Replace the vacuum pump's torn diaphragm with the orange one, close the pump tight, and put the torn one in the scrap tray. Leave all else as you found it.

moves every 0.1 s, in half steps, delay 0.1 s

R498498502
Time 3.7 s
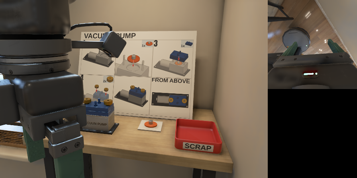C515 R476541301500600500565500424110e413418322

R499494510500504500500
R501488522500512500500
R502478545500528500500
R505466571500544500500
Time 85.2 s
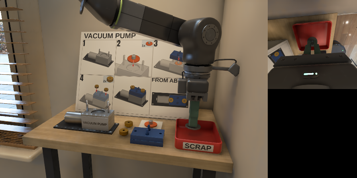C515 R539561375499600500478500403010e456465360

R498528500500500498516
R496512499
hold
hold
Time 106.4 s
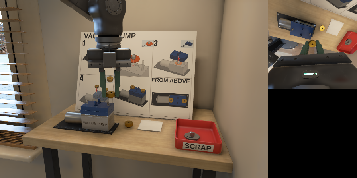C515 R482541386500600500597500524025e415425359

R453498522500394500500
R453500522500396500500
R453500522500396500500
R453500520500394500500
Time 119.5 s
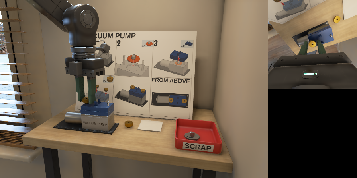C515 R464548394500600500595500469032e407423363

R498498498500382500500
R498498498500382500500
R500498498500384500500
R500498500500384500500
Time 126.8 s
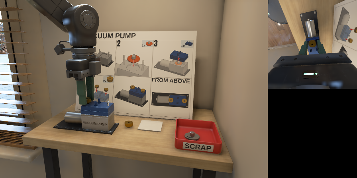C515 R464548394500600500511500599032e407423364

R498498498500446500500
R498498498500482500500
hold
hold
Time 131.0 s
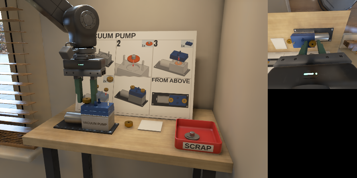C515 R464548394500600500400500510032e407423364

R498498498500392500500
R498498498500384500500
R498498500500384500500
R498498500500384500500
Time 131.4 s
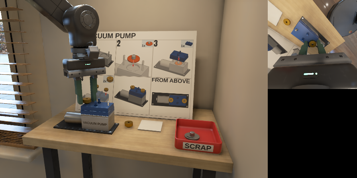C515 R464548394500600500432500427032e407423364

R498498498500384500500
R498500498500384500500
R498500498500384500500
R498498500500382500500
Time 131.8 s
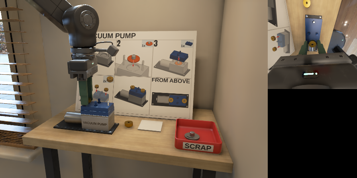C515 R464548394500600500514500401032e407423364

R498498500500382500500
R498498500500384500500
R498498498500384500500
R498498498500384500500
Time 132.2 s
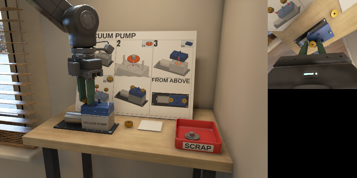C515 R464548394500600500586500449032e407423364

R498500498500384500500
R498500500500384500500
R498498500500384500500
R498498498500382500500
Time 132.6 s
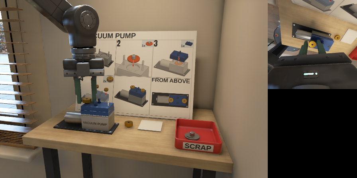C515 R464548394500600500594500535032e407423364

R500498498500382500500
R500498498500384500500
R498498500500384500500
R498498500502384500500
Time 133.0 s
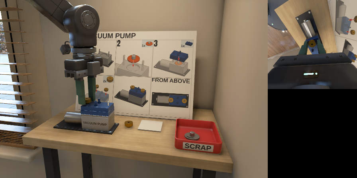C515 R464548394500600499531501595032e407423364

R498498498502388500500
R498498498500404498500
R498500500500426498468
R498500500500458500500
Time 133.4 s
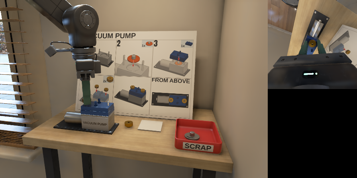C515 R464548394500600500460500592032e407423364

hold
hold
hold
hold
R498498500500528500500
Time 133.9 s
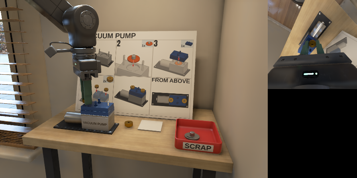C515 R464548394500600500455500589025e407423364

R498498500500562500500
R498498500500588500500
R498498500500606500500
R498498500500614500500
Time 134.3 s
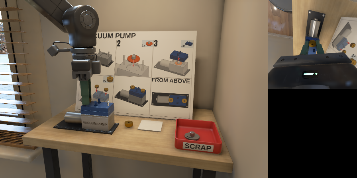C515 R464548394500600500516500599025e407423364

R498498500500614500500
R498498500500614500500
R498498500500616500500
R498498500500616500500
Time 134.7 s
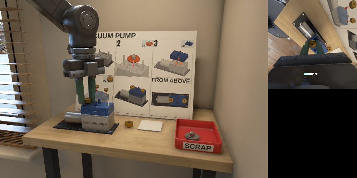C515 R464548394500600500586500551025e407423364

R498498500500614500500
R498498500500614500500
R498498500500616500500
R498498500500616500500
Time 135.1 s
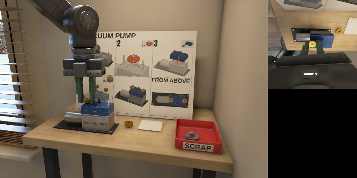C515 R464548394500600500594500466025e407423364

R498498500500614500500
R498498500500614500500
R498498500500616500500
R498498500500616500500
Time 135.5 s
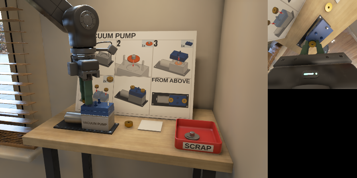C515 R464548394500600500534500406025e407423364

R498498500500614500500
R498498500500614500500
R498498500500614500500
R498498500500604500500
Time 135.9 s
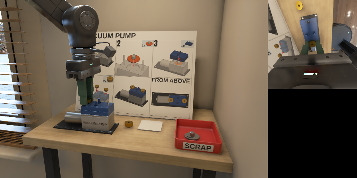C515 R464548394500600500449500414025e407423364

R498498500500590500500
R498498500500578500500
R498498500500568500500
R498498500500558500500
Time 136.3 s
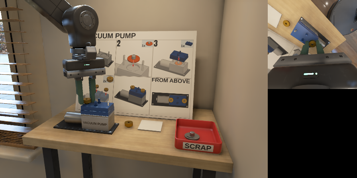C515 R464548394500600500409500458025e407423364

R500498500500548500500
R500498498500538500500
R498498498500530500500
R498498498500518500500
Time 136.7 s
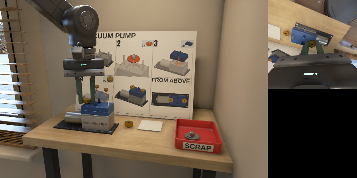C515 R464548394500600500401500486024e407423364

R498498498500508500500
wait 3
R498498500500502500510
R498498498500502500509
hold
hold
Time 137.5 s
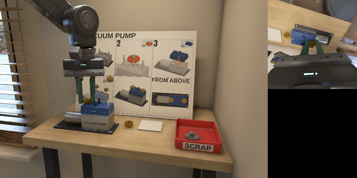C515 R464548394500600500401500489024e407423364

hold
hold
hold
hold
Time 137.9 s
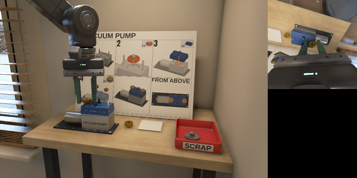C515 R464548394500600500401500490033e407423364

R500498500
R500486500
R500472500500498500505
R510464499500492500500
R529468498500482500500
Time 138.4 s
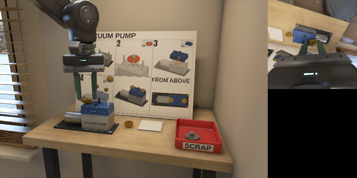C515 R465544394500600500401500488033e406422362

R559480498500464500500
R585490497500448500500
R597498497500432500500
R597502497500420500500
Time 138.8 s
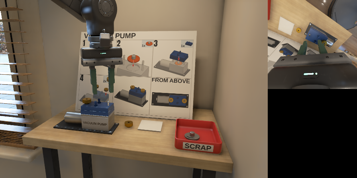C515 R482541394500600500413500451038e415427363

R577512498500414500500
R553526499500414498500
R526548499500426498500
R508562499500442500500
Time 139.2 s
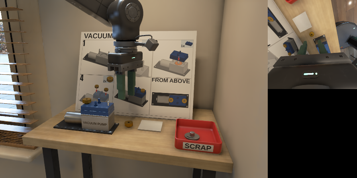C515 R495545394500600500452500412038e423433365

R500554498500460500500
R498536500500476498500
R498518500500488498500
hold
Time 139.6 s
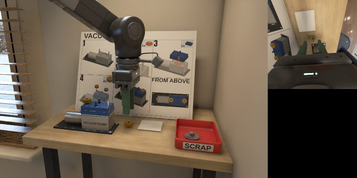C515 R496556394500600500478500402038e429438368

hold
hold
R498510500
R498526500
R498538498
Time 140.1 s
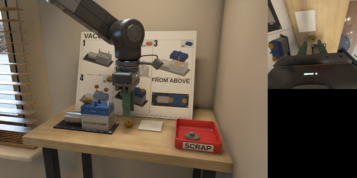C515 R496559394500600500478500402038e430440369

R498542498
R498534500
R498524500
R498512500
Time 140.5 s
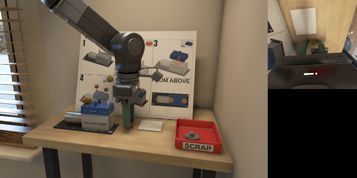C515 R496567394500600500478500402038e433443371

hold
hold
R498498498502500500462
hold
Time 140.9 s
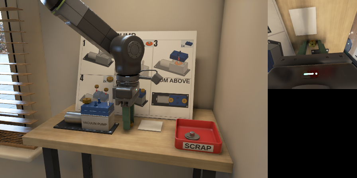C515 R495567394500600500478500402038e433444371

R498498500500500500500
hold
hold
hold
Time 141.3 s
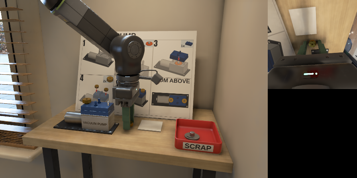C515 R495567394500600500478500402038e433444371

hold
hold
hold
hold
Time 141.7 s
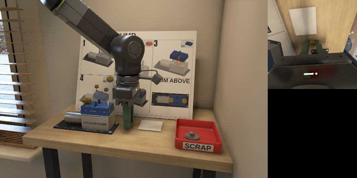C515 R495567394500600500478500402024e433444371

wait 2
R498484500
R498470500500496500500
R500462500500476500500
R500460498500450500500
R498460498500420500500
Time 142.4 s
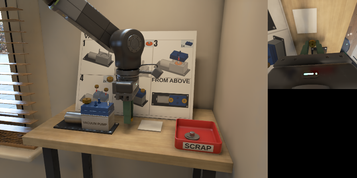C515 R496562394500600500486500401024e431441370

R498458500500396500500
R498458500500388500500
R498460500500386500500
R498460500500386500500
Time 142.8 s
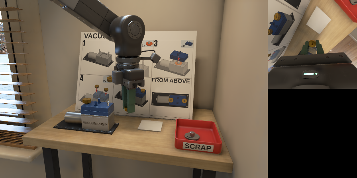C515 R495552394500600500564500423024e427436367

R498460500500386500500
R492460497500386500500
R484464496500386498500
R474472495500386498500
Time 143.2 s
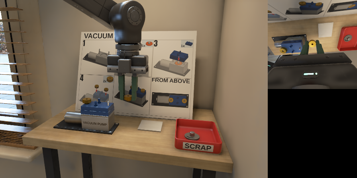C515 R495544393500600500600500499024e423432364

R467480492500386500500
R463490491498386500500
R461496491500386500500
R461500491500386500500
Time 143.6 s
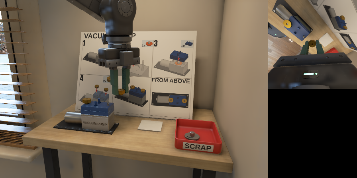C515 R488541392500600500565500576024e417428362

R463504491500390500500
R472512494500412500500
R484518496500440500500
R494512497500470500500
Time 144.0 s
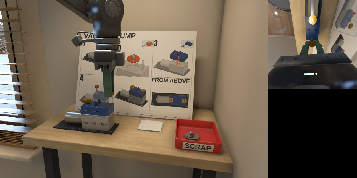C515 R481542390500600500503500600024e415426362

R496504499500490500500
hold
R498498500
hold
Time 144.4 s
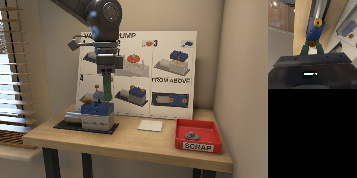C515 R481544390500600500489500599024e415426362

R500506498
R500512498
R498514500
R498512500
R498508500
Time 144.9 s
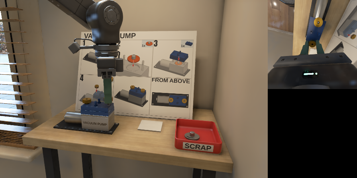C515 R481547390500600500489500599024e416428363

hold
hold
R498500500500538500500
R498500500500580500500
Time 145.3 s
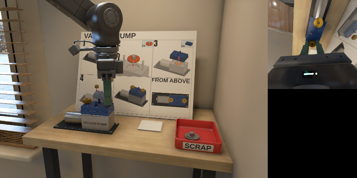C515 R481547390500600500493500600024e417428363

R498500500500602500500
R498500500500612500500
R498500500500616500500
R498500500500618500500
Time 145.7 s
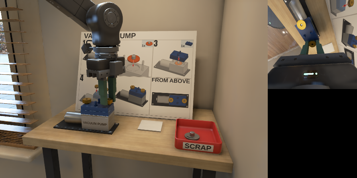C515 R481547390500600500566500575024e417428363

R498500500500618500500
R498500500500618500500
R498500500500616500500
R498500500500616500500
